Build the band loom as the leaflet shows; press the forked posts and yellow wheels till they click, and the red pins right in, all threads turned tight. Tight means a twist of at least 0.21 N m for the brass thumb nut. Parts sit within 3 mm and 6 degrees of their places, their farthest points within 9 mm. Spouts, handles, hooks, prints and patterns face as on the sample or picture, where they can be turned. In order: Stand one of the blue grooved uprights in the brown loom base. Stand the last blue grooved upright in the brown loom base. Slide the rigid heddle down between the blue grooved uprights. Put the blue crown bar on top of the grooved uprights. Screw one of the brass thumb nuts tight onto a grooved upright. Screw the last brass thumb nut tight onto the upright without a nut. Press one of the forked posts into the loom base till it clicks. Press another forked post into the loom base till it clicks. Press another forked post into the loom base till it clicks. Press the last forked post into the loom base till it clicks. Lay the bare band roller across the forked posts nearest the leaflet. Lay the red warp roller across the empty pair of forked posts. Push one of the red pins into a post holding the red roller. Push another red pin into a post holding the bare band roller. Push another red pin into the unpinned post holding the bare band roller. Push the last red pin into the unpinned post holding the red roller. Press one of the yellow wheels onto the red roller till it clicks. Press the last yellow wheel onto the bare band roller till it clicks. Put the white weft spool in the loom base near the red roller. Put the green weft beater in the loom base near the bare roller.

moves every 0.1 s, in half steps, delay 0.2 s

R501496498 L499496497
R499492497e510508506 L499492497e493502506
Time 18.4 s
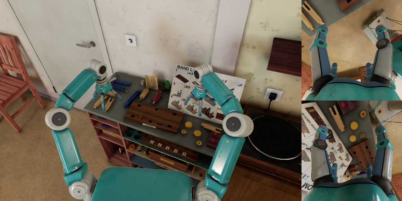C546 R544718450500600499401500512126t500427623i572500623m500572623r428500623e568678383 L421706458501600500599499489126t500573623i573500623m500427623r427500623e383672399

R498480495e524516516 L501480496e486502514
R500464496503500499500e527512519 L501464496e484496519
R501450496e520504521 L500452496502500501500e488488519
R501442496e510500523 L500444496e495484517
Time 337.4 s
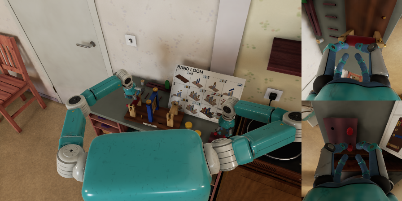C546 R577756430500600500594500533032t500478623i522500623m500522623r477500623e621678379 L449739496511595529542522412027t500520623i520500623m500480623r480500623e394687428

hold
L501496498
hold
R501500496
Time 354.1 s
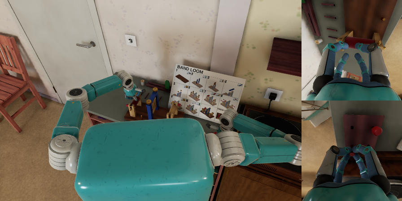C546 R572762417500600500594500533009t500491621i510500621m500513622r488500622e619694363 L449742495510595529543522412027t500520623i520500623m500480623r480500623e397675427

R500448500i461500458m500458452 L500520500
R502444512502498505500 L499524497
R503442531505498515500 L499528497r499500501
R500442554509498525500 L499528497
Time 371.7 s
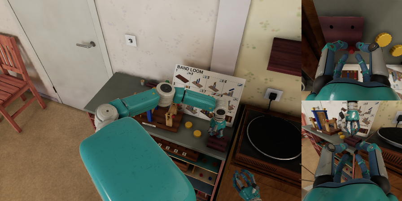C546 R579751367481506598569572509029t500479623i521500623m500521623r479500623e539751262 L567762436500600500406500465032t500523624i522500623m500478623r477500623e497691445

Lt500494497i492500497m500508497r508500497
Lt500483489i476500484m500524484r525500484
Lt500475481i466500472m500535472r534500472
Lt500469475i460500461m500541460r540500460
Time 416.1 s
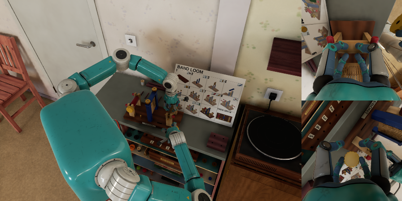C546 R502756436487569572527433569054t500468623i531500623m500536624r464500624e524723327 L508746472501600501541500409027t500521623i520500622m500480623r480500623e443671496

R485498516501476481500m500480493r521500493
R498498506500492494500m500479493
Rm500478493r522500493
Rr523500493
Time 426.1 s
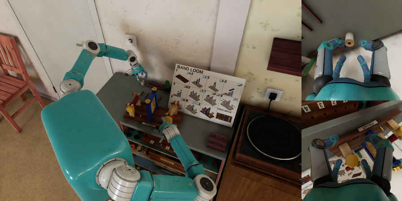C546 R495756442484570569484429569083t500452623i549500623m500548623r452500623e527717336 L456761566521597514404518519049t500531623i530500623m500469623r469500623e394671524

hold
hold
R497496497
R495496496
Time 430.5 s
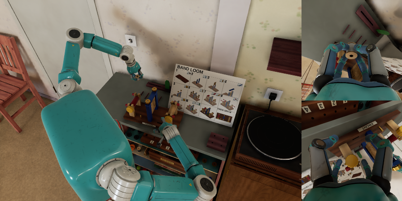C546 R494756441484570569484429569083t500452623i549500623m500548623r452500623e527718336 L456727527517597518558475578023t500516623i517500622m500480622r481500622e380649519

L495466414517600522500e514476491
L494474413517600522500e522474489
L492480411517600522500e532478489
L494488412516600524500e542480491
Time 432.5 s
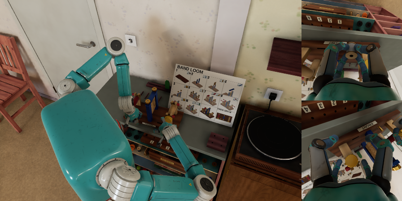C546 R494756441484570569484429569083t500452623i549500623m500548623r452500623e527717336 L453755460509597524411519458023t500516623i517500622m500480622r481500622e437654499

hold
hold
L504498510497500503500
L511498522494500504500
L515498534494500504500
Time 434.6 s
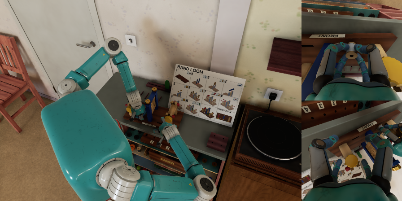C546 R494756441484570569484429569083t500452623i549500623m500548623r452500623e527717336 L459764475506598519409513461023t500516623i517500622m500481622r481500622e430659507

Li482499491m499518491r518499491
Lt500491496i486499494m499514494r514499494
L501496498t500497499i495500498m500505498r505500498
Lt500501500i501500500m500499500r499500500
Lt500502500i502500500m500498500r498500500
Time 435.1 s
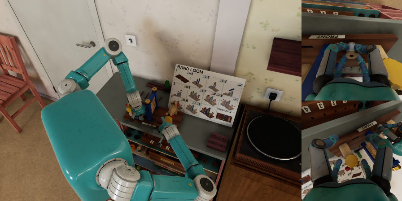C546 R494756441484570569484429569083t500452623i549500623m500548623r452500623e527717336 L459765475506598519409513461023t500517623i517500623m500480622r481500622e430660507

Lt500503500i503500500m500497500r497500500
Li503500500m500497500
L498496499m500498500r498500500
Lt500502500i502500500m500501500r499500500
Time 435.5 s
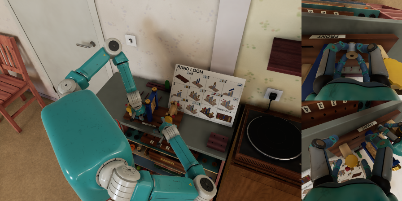C546 R494756441484570569484429569083t500452623i549500623m500548623r452500623e527717336 L460765475506598519409513461029t500520623i520500623m500478622r478500623e430659507

R500496496 L498494499r501500500
R510496480 L498484499i501500500
R524498462 L497472497t500501500m500500501r501500500
R534498447 L493464486i501500500e500472489
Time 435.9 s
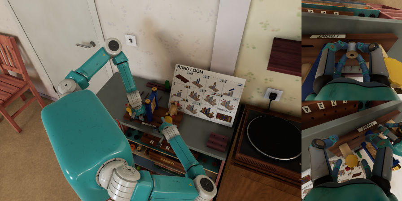C546 R494756441484570569484429569083t500452623i549500623m500548623r452500623e527717336 L460764475506598519409513462031t500522623i522500623m500478622r477500623e430659507

R537498439 L487464473
R534498442 L480468458
R527496455 L474470447
R517496474 L471462454503500499500
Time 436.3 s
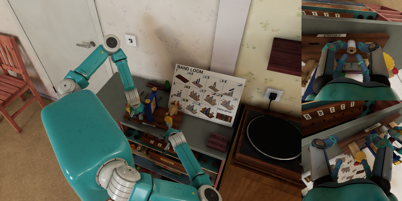C546 R502756429484570569484429568083t500452623i549500623m500548623r452500623e529714324 L458757471506598519409513462032t500522623i522500623m500477623r478500623e430654505

L469450470
R498498499 L473430498503500499500
L481414527505502498500
L490408552505502498500
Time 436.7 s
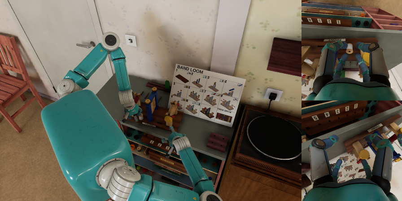C546 R505756425484570569484429568083t500452623i549500623m500548623r452500623e530710317 L452748463506598520409514462032t500523623i523500623m500477623r478500623e431649502

L502412570505502498500e396440523
L519426583505502498500e403460522
L530440592505502498500e419482519
L542456599505502498500e441500518
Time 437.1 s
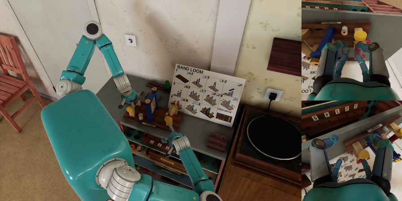C546 R505756425484570569484429568083t500452623i549500623m500548623r452500623e530711317 L451729475509597524408517464032t500523623i523500623m500477623r478500623e413634506

L552472601505502498500e468510515
L559488601506502496500e493516512
L564502599506502496500e513520510
L570516595506504496500
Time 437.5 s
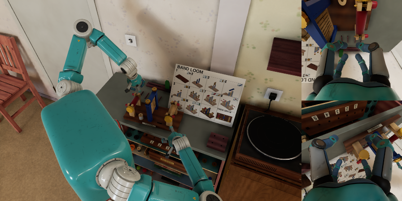C546 R505756425484570569484429568083t500452623i549500623m500548623r452500623e530711317 L461721497511596527408520466032t500523623i523500623m500477623r478500623e399633510

L571526591506504496500
L574534585508502497500
L575540582506502496500
L577548576506502496500e566554496
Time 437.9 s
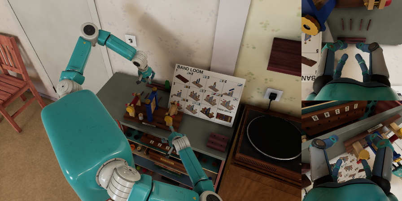C546 R505756425484570569484429569083t500452623i549500623m500548623r452500623e530711317 L476726519513594531408523468032t500523623i523500623m500477623r478500623e405639512

L575554571506502496500e570560491
L572558563506502496500e567568488
L567556555506502496500
L556548542
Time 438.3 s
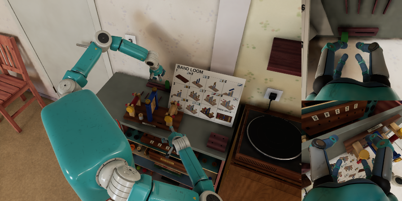C546 R505756425484570569484429569083t500452623i549500623m500548623r452500623e530710317 L492737536515593534408526470032t500523623i523500623m500477623r478500623e419651512

L542536530503502497500
L523518513
L506504502
hold
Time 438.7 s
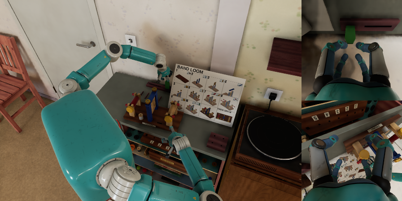C546 R505756425484570569484429569083t500452623i549500623m500548623r452500623e530711317 L503747545517592536408528472032t500523623i523500623m500477623r478500623e430666508

hold
L499502497503500499500
L500510496505500498500
L500518494505502498500
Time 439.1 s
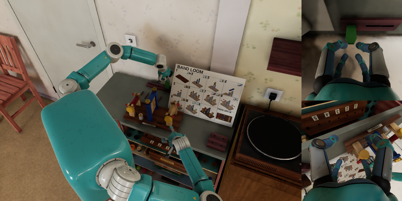C546 R505756425484570569484429568083t500452623i549500623m500548623r452500623e530711317 L503748545517591537408529472032t500523623i523500623m500477623r478500623e431667508

L500526496503502497500
L497532497
L499534497
L499528497
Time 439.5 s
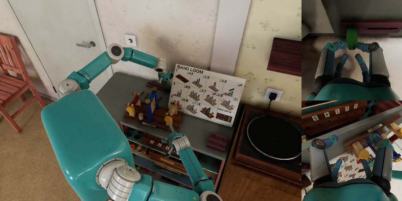C546 R505756425484570569484429569083t500452623i549500623m500548623r452500623e530711317 L503753544519590540409531474032t500523623i523500623m500477623r478500623e432669508

L498520499
L497508501
hold
hold
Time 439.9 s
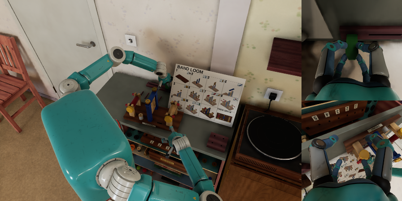C546 R505756425484570569484429569083t500452623i549500623m500548623r452500623e530711317 L503759544519590540409531474032t500523623i523500623m500477623r478500623e433673507

L499498497t500495500i496500500m500505500r503500500
Lt500488500i488500500m500512500r511500500
L500498500t500488500m500513500
Lt500494500i492500500m500506500r510500500
L498498499t500498500i494500500m500505499r505500500
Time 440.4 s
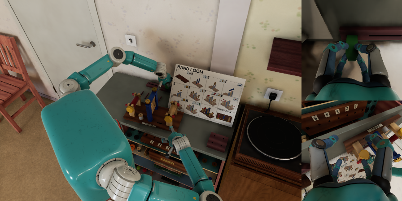C546 R505756425484570569484429568083t500452623i549500623m500548623r452500623e530711317 L503759544519590540409531474019t500515624i517500624m500483624r483500623e433674507

Lt500495497i493500496m500509495r506500496
Lt500487492i482500489m500520488r516500489
Lt500480487i474500480m500528480r525500481
L500494500i472500479m500529479r526500481
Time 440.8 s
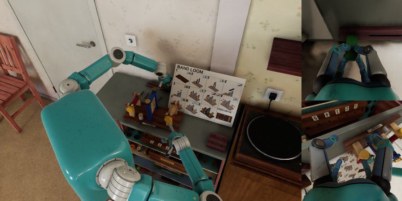C546 R505756425484570569484429568083t500452623i549500623m500548623r452500623e530711317 L503759544519590539409531474011t500511623i513500624m500487624r487500623e433674507

L499486502m500528480r525500482
L499474504i474500481
L499458504
L495448502
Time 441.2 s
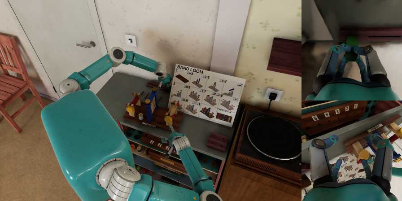C546 R505756425484570569484429569083t500452623i549500623m500548623r452500623e530711317 L503759543519590538408530474008t500510622i512500622m500489623r488500622e433674507

L486436497
L475426486i476500483r523500484
L467412470499500502500e463422507
L463408453497498503500e460422503
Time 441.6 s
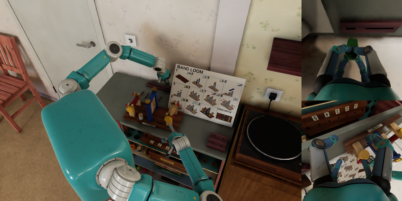C546 R505756425484570569484429569083t500452623i549500623m500548623r452500623e530711317 L501747543519590539409531474005t500509622i510500622m500490622r490500621e429666509

L468410434492498503500e465426497
L479414418490498504500
L487422404490498504500
L493434394489498506500
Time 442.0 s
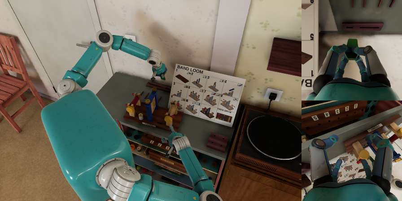C546 R505756425484570569484429568083t500452623i549500623m500548623r452500623e530711317 L495731533518591537408529473005t500509622i510500622m500490622r490500621e421650510

L498442387489498506500
L501450384489498506500
L502460380489498506500e526470463
L503468379490498504500e530472458
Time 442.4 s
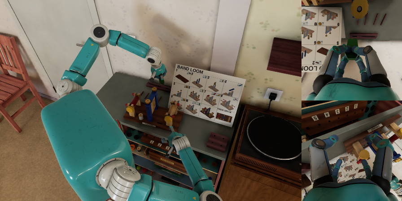C546 R505756425484570569484429569083t500452623i549500623m500548623r452500623e530711317 L494715507514595529408523469005t500509622i510500622m500490622r490500621e420639505

L503480379490498504500e534480458
L501492378487498506500e539488457
L498510381487496506500
L494528386490496504500
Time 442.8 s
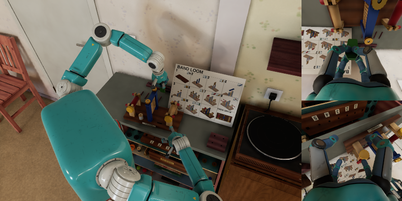C546 R505756425484570569484429568083t500452623i549500623m500548623r452500623e530711317 L495710480510597521408517466005t500509622i510500622m500490622r490500621e426633496

L489550399490498504500
L482570415487498506500r522500485
L472588439487498506500e536536486
L468600461488498504500
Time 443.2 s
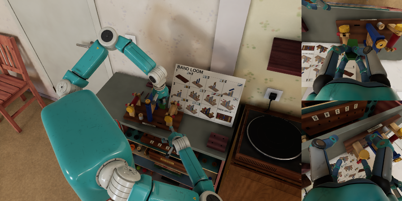C546 R505756425484570569484429568083t500452623i549500623m500548623r452500623e530711317 L494716459506599514408511463005t500509622i510500622m500490622r490500621e436634488

L464604481490498504500
L466598499490498504500
L471582508490500503500
L477560510493500501500
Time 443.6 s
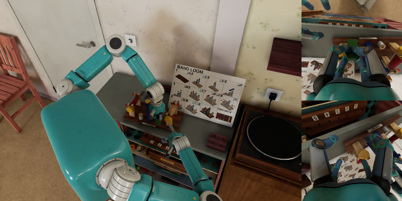C546 R505756425484570569484429568083t500452623i549500623m500548623r452500623e530711317 L487740449502600504408503460005t500509622i510500622m500490622r490500621e443644487

L486530507
L495508502
L498498499
hold
